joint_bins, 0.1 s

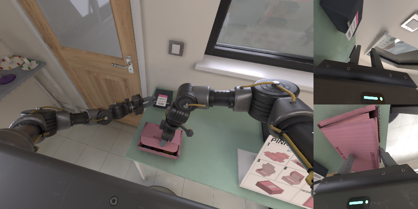R joints 76 0 -106 90 -62 -6 90, 403 55 978, -13 21 -97, -99 1 13, 75. L joints 36 43 -79 85 16 13 -28, 595 165 1007, 66 -74 -14, 21 0 98, 30. Torso joints 934. Base. Camera 121 19 1622, 58 15 -80, 25 -97 0

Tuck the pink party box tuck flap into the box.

127 128 126 132 129 119 130 173 128 128 128 128 128 128 128 68 128 128 128 128
